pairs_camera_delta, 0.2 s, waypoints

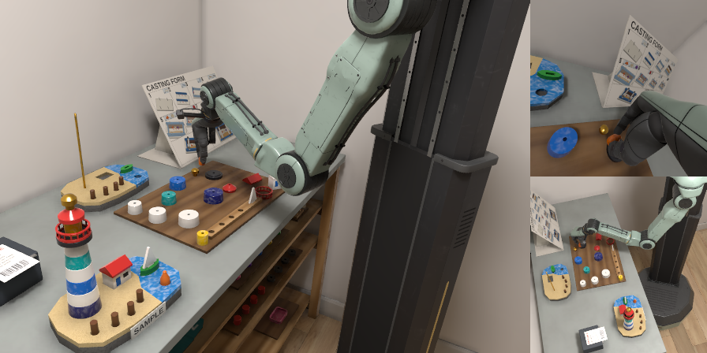R -198 -66 1365, -5 90 43, -31 -42 85, 5, tips 19 38 149, 21 71 150, 9 54 76, -13 51 68. Base. Camera 634, 6 -90 -43

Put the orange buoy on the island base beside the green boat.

position x=-51 y=+3 z=-12 rotation rx=+0.0 ry=-0.2 rz=+0.2 grip=-5 thumb thumb_x=+1 thumb_y=+13 thumb_z=-3 index index_x=+2 index_y=-12 index_z=-4 middle middle_x=+0 middle_y=+0 middle_z=+0 ring ring_x=+0 ring_y=+1 ring_z=+0 | base forward=+0 left=+0 turn_left=+0.0
